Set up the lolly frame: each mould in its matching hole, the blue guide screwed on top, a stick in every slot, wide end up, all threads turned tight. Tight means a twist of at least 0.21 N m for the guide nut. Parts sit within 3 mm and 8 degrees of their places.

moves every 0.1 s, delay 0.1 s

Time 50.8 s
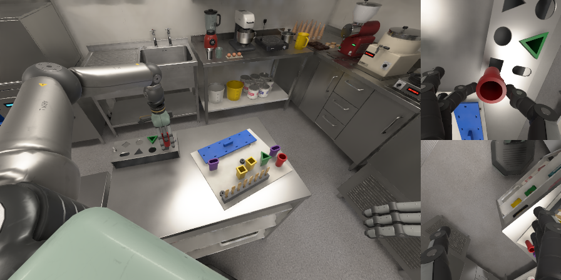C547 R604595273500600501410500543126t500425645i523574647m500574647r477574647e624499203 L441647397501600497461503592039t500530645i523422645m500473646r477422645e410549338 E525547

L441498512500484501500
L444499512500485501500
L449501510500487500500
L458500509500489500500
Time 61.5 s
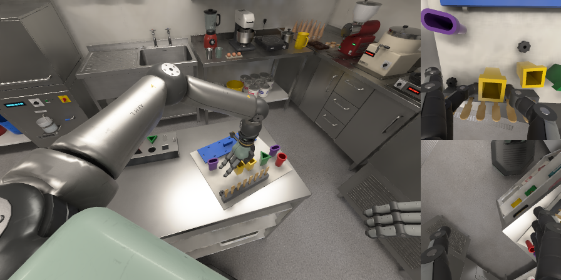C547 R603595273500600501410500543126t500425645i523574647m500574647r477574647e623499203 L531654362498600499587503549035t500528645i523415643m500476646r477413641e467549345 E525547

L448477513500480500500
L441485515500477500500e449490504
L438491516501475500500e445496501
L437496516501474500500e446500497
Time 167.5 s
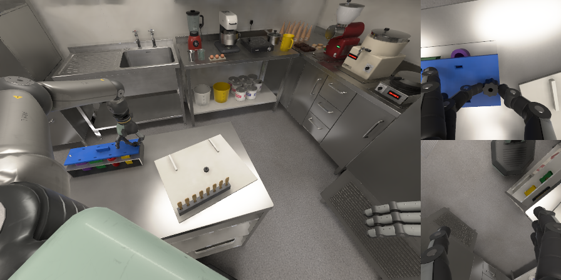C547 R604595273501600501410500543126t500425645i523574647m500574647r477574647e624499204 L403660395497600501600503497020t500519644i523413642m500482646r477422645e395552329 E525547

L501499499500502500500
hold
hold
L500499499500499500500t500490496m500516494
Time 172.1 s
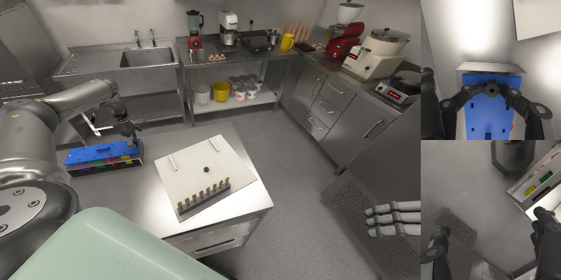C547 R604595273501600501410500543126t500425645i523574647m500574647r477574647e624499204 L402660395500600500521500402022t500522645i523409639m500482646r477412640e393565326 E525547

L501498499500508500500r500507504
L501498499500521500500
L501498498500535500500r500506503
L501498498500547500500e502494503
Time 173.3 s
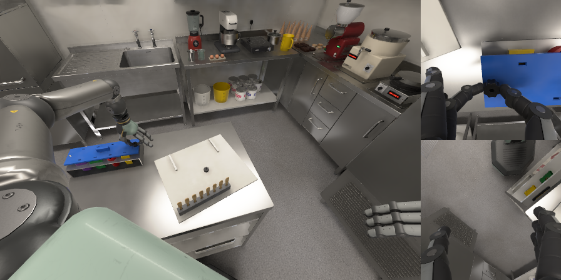C547 R604595273501600501410500543126t500425645i523574647m500574647r477574647e624499203 L403660394500600501400500500021t500522645i523416643m500483646r477421645e393561326 E525547

L500498497500557500500
L500498497500557500500
L500498497500557500500
L500498498500556500500
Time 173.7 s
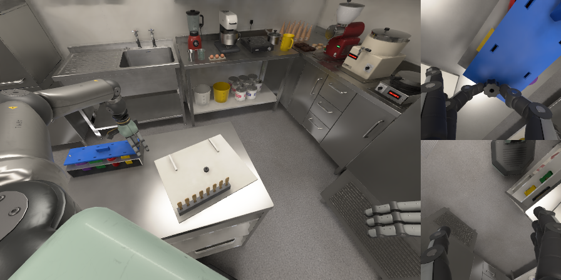C547 R604595273501600501410500543126t500425645i523574647m500574647r477574647e624499203 L403660394500600501434500575021t500522645i523416643m500483646r477421645e393559326 E525547

L500498498500556500500
L500498498500557500500e504492504
L500498498500556500500
L500498498500556500500
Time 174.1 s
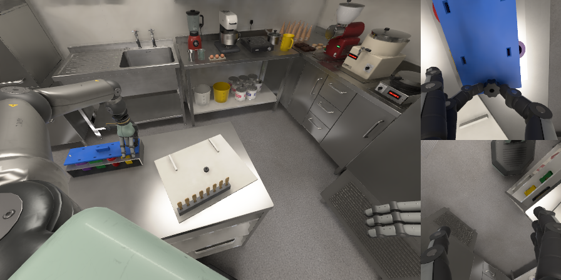C547 R604595273501600501410500543126t500425645i523574647m500574647r477574647e624499203 L403660394500600500524500597021t500522645i523416643m500483646r477421645e393556327 E525547

L500498498500557499500
L500498499500557499500
L500498499500556500500
L500498499500557500500
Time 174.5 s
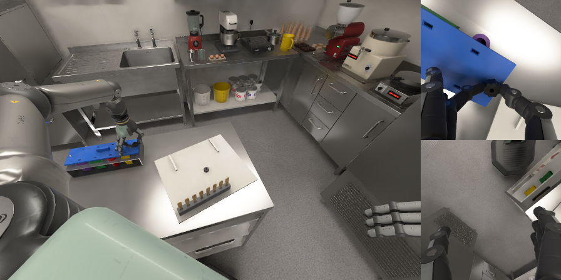C547 R604595273501600501410500543126t500425645i523574647m500574647r477574647e624499203 L402660394500600500589500545021t500522645i523416643m500483646r477421645e394554328 E525547

L500498499500544500500
L500498498500521500500
hold
hold
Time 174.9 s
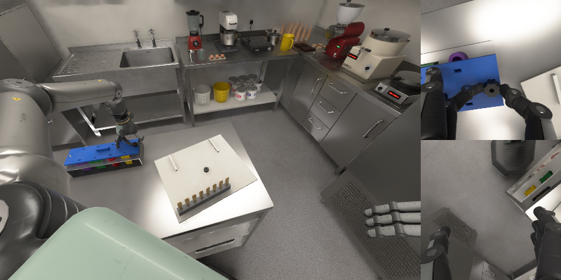C547 R604595273501600501410500543126t500425645i523574647m500574647r477574647e624499203 L402660394500600500600500496021t500522645i523416643m500483646r477421645e394554328 E525547

L500498498500498500500t500488496i500496498m500517493r500501500
L501498498500497500500t500496499i500499499m500506498
L501498498500495500500t500501500i500501500m500499500r500499500
L500498498500493500500i500501501r500499500
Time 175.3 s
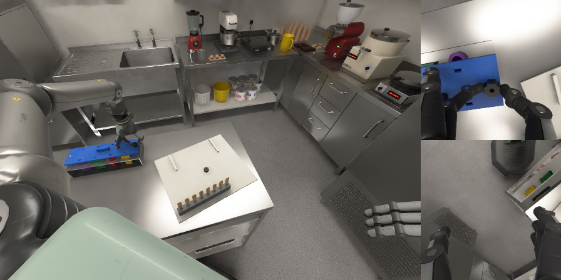C547 R604595273501600501410500543126t500425645i523574647m500574647r477574647e624499203 L402660394500600500600500498022t500522645i523415642m500482646r477422645e395554328 E525547

L500499498501489500500t500501500i500503502
L501499498501482500500t500501500m500500499
L501499499500467501500t500503500i500497499m500496500r500496498
L501499499500453501500t500506500i500490494m500493500r500489494e503503503
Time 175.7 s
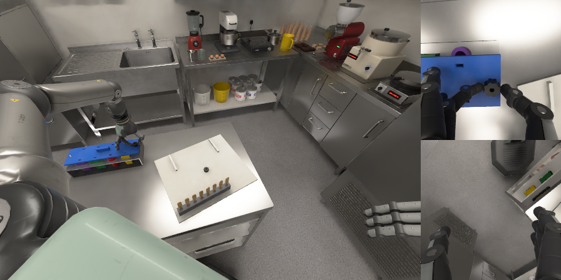C547 R604595273501600501410500543126t500425645i523574647m500574647r477574647e624499204 L402660394500600500598500522026t500524645i523418644m500480646r477421645e394555328 E525547

L501499499500446500500i500492495r500486492
L501498498501445500500t500502500i500488492m500496500r500487492
L501498498500445501500i500492494r500488491
L501499498500445501500i500489491r500490492
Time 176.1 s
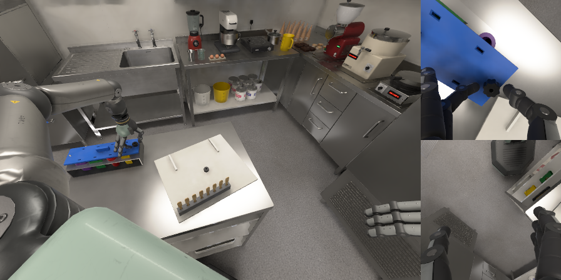C547 R604595273501600501410500543126t500425645i523574647m500574647r477574647e624499203 L403660394500600500560500580037t500529645i523409639m500474646r477409638e393556327 E525547

L501499499501445500500t500499500r500492494
L501499499501445500500i500492493
L501498499500445500500i500493494e503501503
L501498499500446501500i500496496r500499499
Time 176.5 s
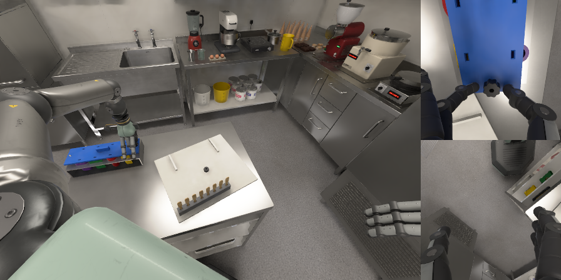C547 R604595273501600501410500543126t500425645i523574647m500574647r477574647e624499204 L403660394500600501480499598037t500528645i523402633m500474646r477398630e393558327 E525547

L501498500500445501500i500496496
L500499498500445500500i500499499
L501499499501445500500i500499499
L500499499500445500500
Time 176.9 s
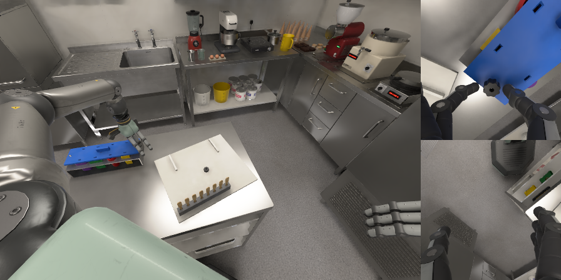C547 R604595273501600501410500543126t500425645i523574647m500574647r477574647e624499204 L403660395500600500414500552036t500528645i523398629m500474646r477397629e393560327 E525547

L500498499500445500500
L501498499500446501500
L500499499500446501500
L500499499501445500500
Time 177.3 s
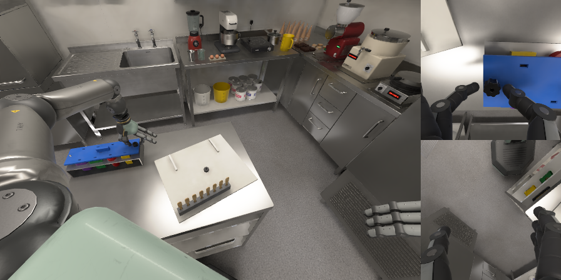C547 R604595273501600501410500543126t500425645i523574647m500574647r477574647e624499204 L403660395500600500404500471036t500528645i523398629m500474646r477397629e393562327 E525547

L500499499501444500500e501502502
L499498498500445500500
L500498499500446500500
L499499498500445501500t500498500m500501500
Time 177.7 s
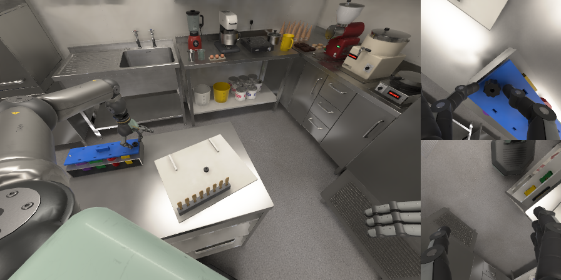C547 R604595273501600501410500543126t500425645i523574647m500574647r477574647e624499203 L403660395500600500457501410036t500528645i523398629m500474646r477397629e393563326 E525547

L500499498500445501500t500497499m500503499r500501501
L500499498501445500500t500493498i500504503m500510498r500504504
L501499498501445500500t500497500i500499500m500502500r500500501
L500498498500449500500t500496501m500503501
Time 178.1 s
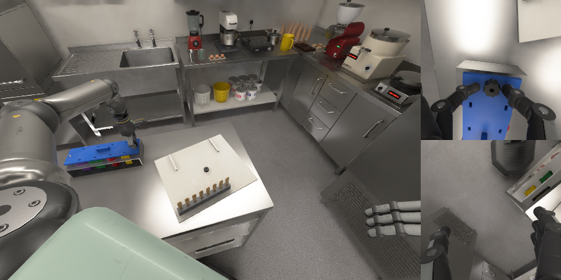C547 R604595273501600501410500543126t500425645i523574647m500574647r477574647e624499203 L402660395500600500538500407031t500526644i523398630m500477646r477398630e393565326 E525547

L500498498500468500500t500497501m500502501
Lt500501501r500499499
Lt500501500m500504500
Lt500496499i500501501m500504499
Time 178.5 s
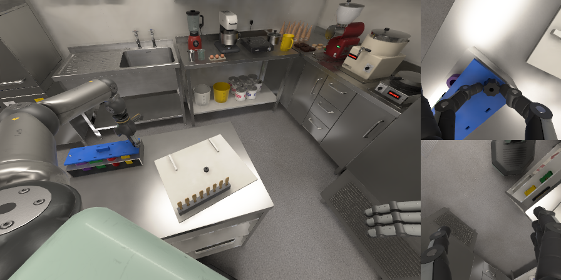C547 R604595273501600501410500543126t500425645i523574647m500574647r477574647e624499204 L402660395500600500577500436026t500524645i523397629m500480647r477399631e393566325 E525547

L501499499500502500500t500489497i500505504m500512496r500501501
L501499499500513500500t500483494i500506505m500519492r500504504e503496504
L501499499500527500500t500483494i500506505m500521491r500507506
L501498499500541500500i500506505m500522491r500508506
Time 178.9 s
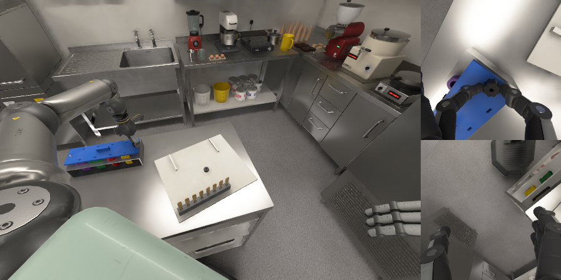C547 R604595273501600501410500543126t500425645i523574647m500574647r477574647e624499204 L402660395500600500571500430023t500522645i523401632m500481646r477400632e393565326 E525547

L501498499500551500500i500506505r500506505
L501499499500554500500i500507505r500506504
L501498498500555499500i500507504r500506504
L501498498500555499500i500507504
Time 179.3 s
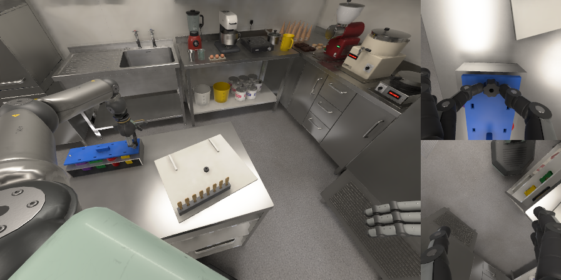C547 R604595273501600501410500543126t500425645i523574647m500574647r477574647e624499203 L403660395500600500509500400022t500521645i523407637m500482646r477408638e393564326 E525547

L501499498500555500500i500507504r500505503
L501499498500555500500i500507504e503494504
L501499498500555500500i500507504
L501499498500555500500r500503501
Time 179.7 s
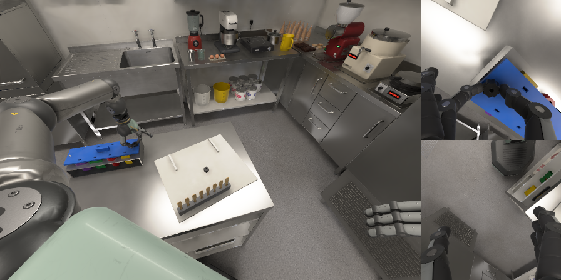C547 R604595273501600501410500543126t500425645i523574647m500574647r477574647e624499204 L403660395500600500432500427022t500521645i523416642m500482646r477414642e393562326 E525547

L501499498500555500500
L501499498499555500500i500502501r500503501
L501499498499554500500r500504502
L501499498500555499500r500505502
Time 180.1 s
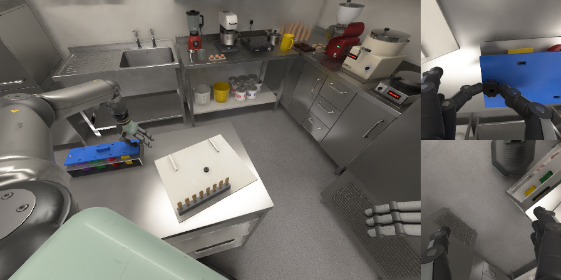C547 R604595273501600501410500543126t500425645i523574647m500574647r477574647e624499204 L403660395500600500400500501022t500521645i523420645m500482646r477417643e393561326 E525547

L501499498500555499500
L501499498500555500500e503494503
L501499498500555500500
L500499498500555500500
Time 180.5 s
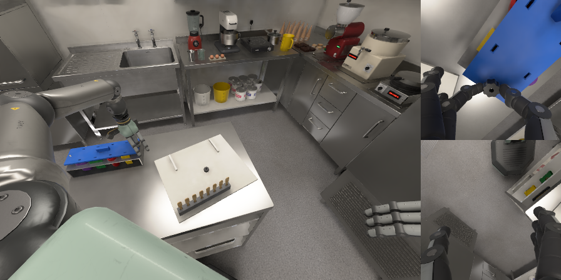C547 R604595273501600501410500543126t500425645i523574647m500574647r477574647e624499204 L403660395500600500442500582022t500521645i523421645m500482646r477422645e394558327 E525547

L500499498500554500500
L500499498500555499500
L500499498500555499500
L500499498500555500500e503494503
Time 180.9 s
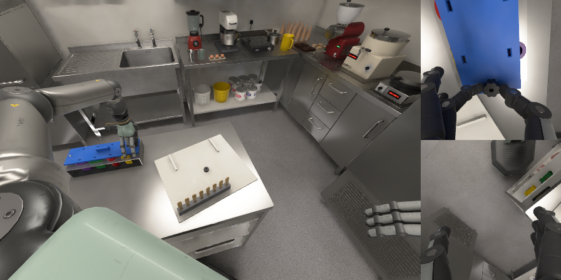C547 R604595273501600501410500543126t500425645i523574647m500574647r477574647e624499204 L403660394500600500511500599022t500521645i523421645m500482646r477423645e393557327 E525547

L500499498500556500500
L500499498500555500500
L500499498500555500500
L500499498500555500500
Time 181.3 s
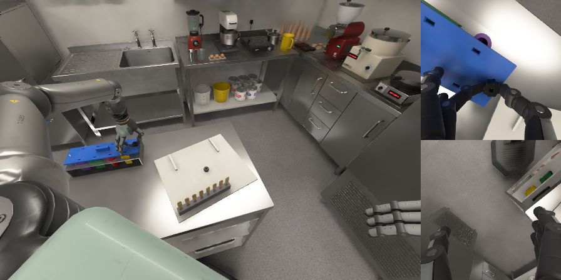C547 R604595273501600501410500543126t500425645i523574647m500574647r477574647e624499203 L402660394500600500581500559021t500521645i523421645m500482646r477423645e394555328 E525547

L500499499500552499500e505493504
L500499498500532500500
L500499498500511500500
Lt500487495i500501500m500518493
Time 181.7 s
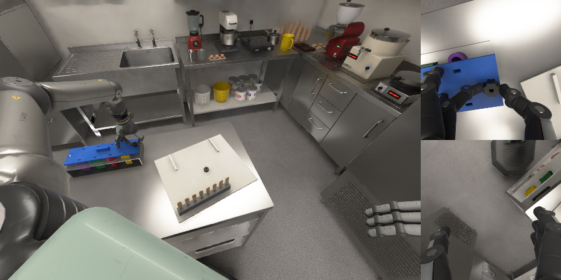C547 R604595273501600501410500543126t500425645i523574647m500574647r477574647e624499203 L402660395500600501600500493021t500521645i523421645m500482646r477423645e395553328 E525547

Lt500486495m500520492
Lt500491497m500513496
L500499498500498500500t500497499i500499500m500505499
L500499498500497500500t500501500m500499500
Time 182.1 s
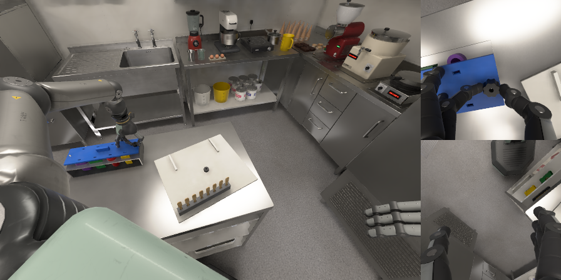C547 R604595273501600501410500543126t500425645i523574647m500574647r477574647e624499203 L402660395500600500600500493022t500521645i523422645m500481646r477423645e395553328 E525547

L500500498500495500500
L500500499500493500500t500501500
L500499499500488500500m500499500
L501499499501482501500t500503500m500497500
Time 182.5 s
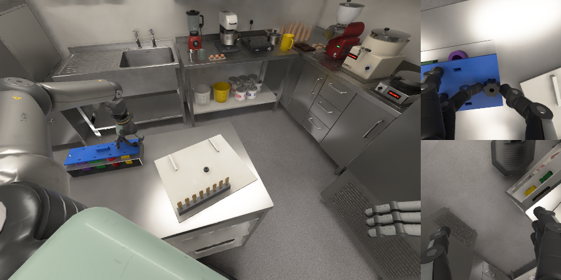C547 R604595273501600501410500543126t500425645i523574647m500574647r477574647e624499204 L402660395500600500600500502026t500523645i523421645m500480646r477423645e395553329 E525547

L501499499501468501500t500505500i500492496m500494500r500492496
L501498498500453500500t500505500i500487492r500486492
L500499498500446500500t500503500i500483489r500486492
L501499499501445500500t500501500i500485490r500487492
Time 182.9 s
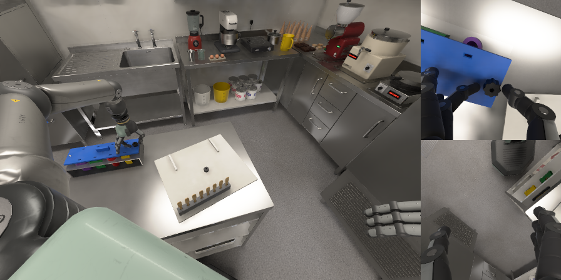C547 R604595273501600501410500543126t500425645i523574647m500574647r477574647e624499203 L402660394500600500578500563036t500528645i523410639m500474646r477412639e394555328 E525547

L501498499500445501500i500489491r500490493
L501498498500446501500i500493494r500492494
L502499499500445500500r500493495
L501499499501444500500r500495496e501501502
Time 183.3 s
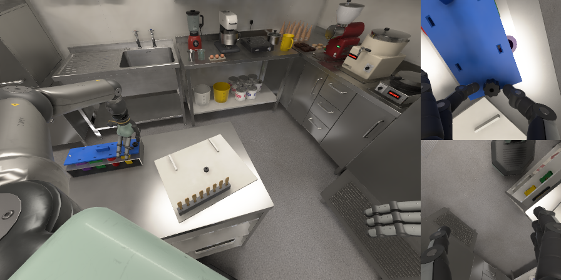C547 R604595273501600501410500543126t500425645i523574647m500574647r477574647e624499204 L403660394500600500506500600036t500528645i523401633m500474646r477401632e393558327 E525547

L501499499500445501500
L501499499500446500500i500496496
L501499499500445500500
L500499499500445501500
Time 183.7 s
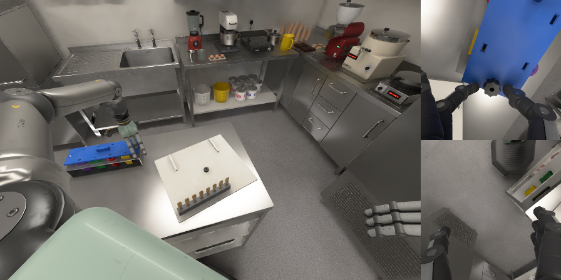C547 R604595273501600501410500543126t500425645i523574647m500574647r477574647e624499204 L403661395500600500430500571036t500528645i523401632m500474646r477401633e393559327 E525547

L500499499500445501500r500497498
L500499499500445500500
L500499499501446500500r500496496
L501498499501445501500
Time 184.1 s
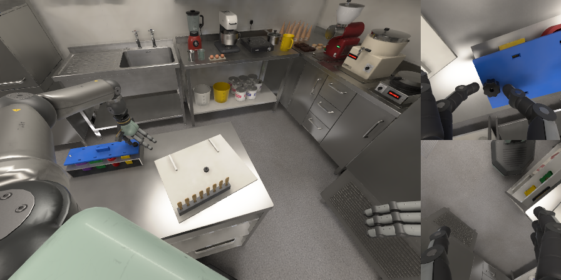C547 R604595273501600501410500543126t500425645i523574647m500574647r477574647e624499204 L403661395500600500400500496036t500528645i523401632m500474646r477399631e393562326 E525547

L500498499500446501500
L500499499500446500500r500499499
L500499499500445500500e503502502
L500499498500445500500
